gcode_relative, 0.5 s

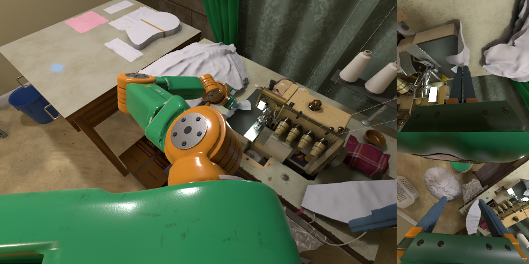R 224 46 1186, 0 0 -100, 0 100 0, 80. L 225 542 857, 52 38 -77, -59 81 0, 2. Camera 56 74 1399, 4 55 -83, 100 -7 0

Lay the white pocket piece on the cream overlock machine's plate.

T1 G91 G1 X0.4 Y-0.1 Z-0.1
T2 G91 G1 X42.5 Y-31.8 Z-27.0 A0.1 B0.2 C-0.6 S0.4
